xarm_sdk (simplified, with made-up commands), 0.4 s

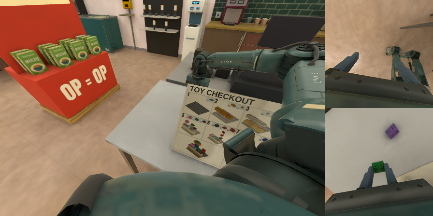R 467 -447 91, 0 0 -100, -94 -35 0, 31. L 261 400 247, 0 0 -100, 0 -100 0, 110. Base. Head -29 45. Camera 101 -39 500, 62 -34 -70, -48 -88 0
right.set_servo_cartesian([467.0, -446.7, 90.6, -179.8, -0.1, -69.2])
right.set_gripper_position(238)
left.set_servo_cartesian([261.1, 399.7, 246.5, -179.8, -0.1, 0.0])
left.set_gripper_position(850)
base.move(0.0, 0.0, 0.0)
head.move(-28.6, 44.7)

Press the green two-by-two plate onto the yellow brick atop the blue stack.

right.set_servo_cartesian([467.1, -447.3, 109.1, -179.8, -0.1, -72.8])
right.set_gripper_position(0)
left.set_servo_cartesian([261.3, 399.6, 246.7, -179.8, -0.1, 0.0])
base.move(-0.1, 0.0, 0.0)
head.move(-28.5, 44.7)
